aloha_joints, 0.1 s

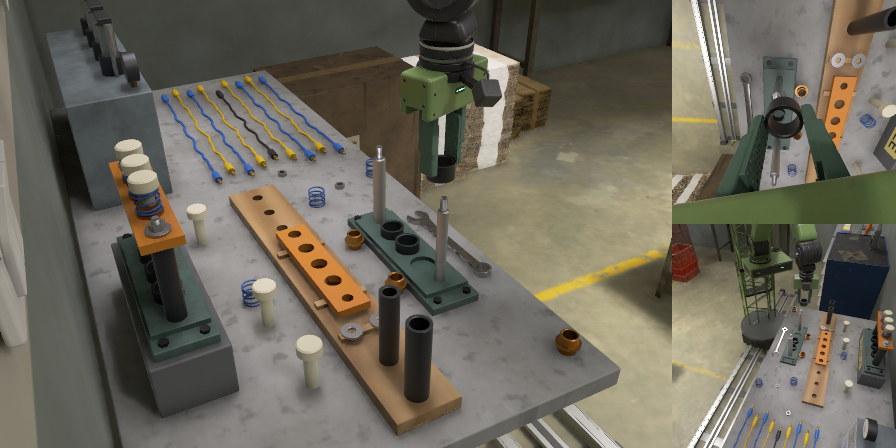R joints 5 34 106 0 40 22, 808 -64 213, 0 0 -100, 45 89 0, 38. Torso joints 688. Base. Camera 660 679 600, 32 -79 -53, -94 -35 -4
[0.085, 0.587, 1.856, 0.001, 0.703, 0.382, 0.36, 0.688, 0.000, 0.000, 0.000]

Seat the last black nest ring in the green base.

[0.120, 0.617, 1.817, -0.002, 0.703, 0.472, 0.28, 0.688, 0.000, 0.000, 0.000]
